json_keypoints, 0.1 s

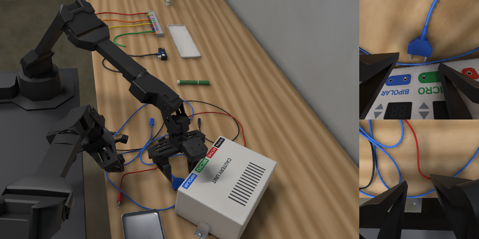R 269 66 56, 37 5 -93, 22 -98 3, 35. L 429 15 47, 14 -29 -95, 95 31 4, 59. Camera 216 -555 763, 24 72 -65, 97 -24 10
{"right": {"points": [224.5, 59.6, 167.4, 262.8, 92.9, 55.2, 274.8, 39.2, 56.9]}, "left": {"points": [412.2, 49.3, 160.6, 466.1, 27.1, 48.5, 391.2, 2.8, 45.0]}}

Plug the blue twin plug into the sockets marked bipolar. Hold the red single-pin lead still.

{"right": {"points": [224.3, 59.9, 166.8, 264.1, 88.2, 54.9, 273.8, 44.5, 56.3]}, "left": {"points": [412.7, 48.8, 160.1, 467.2, 25.4, 48.5, 391.8, 1.1, 44.9]}}
